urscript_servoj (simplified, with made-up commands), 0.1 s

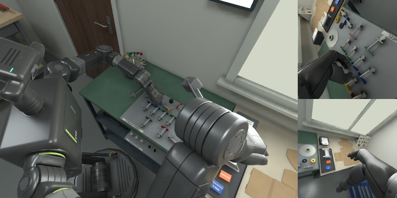R joints 120 45 -71 79 -98 102 -148, 502 -287 541, 0 0 -100, 100 0 0, 96, tips 15 -12 123, 21 106 124, 4 106 125, -13 107 122, -28 104 102. L joints 60 50 -69 112 55 -74 2, 453 202 95, 5 37 -93, -61 74 26, 15, tips 15 -32 124, 23 -62 126, 6 -62 125, -10 -41 66, -21 -39 60. Torso joints 342. Base. Camera 299 -385 943, 12 58 -80, 98 -22 -1
right: servoj([2.0976, 0.7836, -1.2354, 1.3710, -1.7147, 1.7869, -2.5864])
right: rq_move(0)
right: set_thumb([0.015, -0.012, 0.123])
right: set_index([0.021, 0.106, 0.124])
right: set_middle([0.004, 0.106, 0.125])
right: set_ring([-0.013, 0.107, 0.122])
right: set_little([-0.028, 0.104, 0.102])
left: servoj([1.0450, 0.8664, -1.1990, 1.9461, 0.9591, -1.2855, 0.0278])
left: rq_move(215)
left: set_thumb([0.015, -0.032, 0.124])
left: set_index([0.023, -0.062, 0.126])
left: set_middle([0.006, -0.062, 0.125])
left: set_ring([-0.010, -0.041, 0.066])
left: set_little([-0.021, -0.039, 0.060])
set_torso([0.342])
set_base([0.000, 0.000, 0.0000])

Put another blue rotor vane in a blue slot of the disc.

right: servoj([2.0986, 0.7843, -1.2348, 1.3728, -1.7138, 1.7881, -2.5848])
left: servoj([1.0041, 0.8007, -1.2270, 1.9065, 0.8970, -1.2526, 0.0489])
left: rq_move(214)
left: set_middle([0.006, -0.063, 0.125])
left: set_ring([-0.010, -0.041, 0.065])
left: set_little([-0.021, -0.039, 0.059])
set_base([0.000, 0.000, -0.0003])
